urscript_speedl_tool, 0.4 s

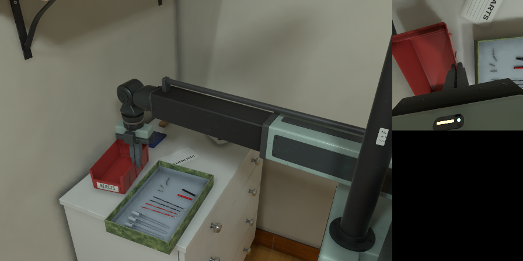R -200 728 996, -2 100 1, 96 2 -29, 3. Camera 1587, 0 52 85, 100 1 0

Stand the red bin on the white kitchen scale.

speedl(in_tool([0.001, 0.000, -0.039, -0.01, 0.00, 0.00]), a=5)
rq_move(255)
